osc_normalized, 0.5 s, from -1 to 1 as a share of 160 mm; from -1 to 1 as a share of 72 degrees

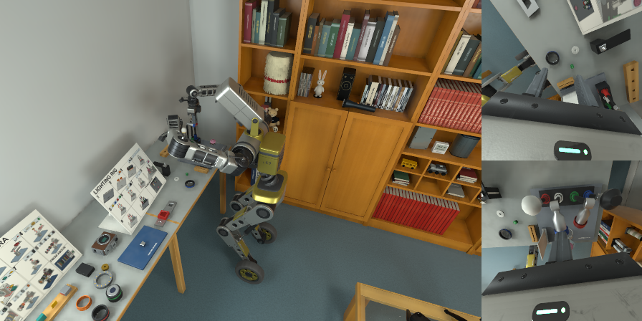R 492 -182 263, 1 0 -100, 17 -99 0, 0. L 440 130 243, 0 0 -100, 76 -65 0, 53. Base. Camera -303 1242 1227, 25 -74 -62, -94 -34 3

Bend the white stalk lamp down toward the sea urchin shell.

[-0.028, -0.007, -0.147, 0.000, 0.000, 0.000, 0.99, 0.000, 0.000, 0.000, 0.000, 0.000, 0.000, 0.04, 0.000, 0.000, 0.000]
